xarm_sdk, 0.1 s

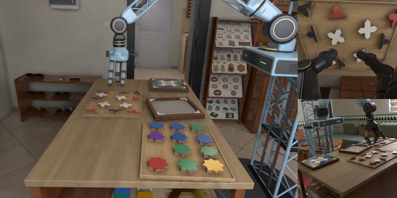R 846 0 137, 0 0 -100, -3 100 0, 43, tips 0 -35 176, 30 125 157, 0 32 178, -30 125 157. Base. Camera 680 1173 466, 0 -94 -34, -100 -2 4
arm.set_servo_cartesian([846.2, 0.1, 137.4, 179.9, -0.1, -178.3])
arm.set_gripper_position(242)
arm.move_thumb(0.0, -34.7, 175.6)
arm.move_index(30.3, 125.1, 156.6)
arm.move_middle(0.0, 31.9, 178.1)
arm.move_ring(-30.3, 125.1, 156.6)
base.move(0.0, 0.0, 0.0)

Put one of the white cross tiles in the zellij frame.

arm.set_servo_cartesian([849.3, -1.8, 142.3, 179.9, -0.1, -179.8])
arm.move_thumb(0.0, -34.6, 175.7)
arm.move_index(30.3, 125.1, 156.7)
arm.move_middle(0.0, 32.3, 178.5)
arm.move_ring(-30.3, 125.1, 156.7)
